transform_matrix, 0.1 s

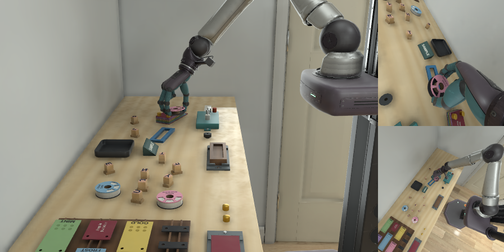R 542 -185 90, -1 0 -100, 87 49 -1, 51, tips 15 13 124, 24 78 125, 6 79 125, -10 43 56, -22 42 51. Base. Camera 580 1262 516, -5 -95 -32, -100 6 -1
matrix: -0.491 0.871 -0.006 0.542 0.871 0.491 -0.002 -0.185 0.002 -0.006 -1.000 0.090; gripper: 0.051; thumb: 0.015 0.013 0.124; index: 0.024 0.078 0.125; middle: 0.006 0.079 0.125; ring: -0.010 0.043 0.056; little: -0.022 0.042 0.051
base: 0.000 0.000 0.000

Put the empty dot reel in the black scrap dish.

matrix: -0.522 0.853 0.001 0.603 0.853 0.522 -0.003 -0.139 -0.003 -0.001 -1.000 0.090; gripper: 0.036; thumb: 0.016 0.024 0.123; index: 0.023 0.072 0.124; middle: 0.006 0.071 0.123; little: -0.021 0.042 0.051
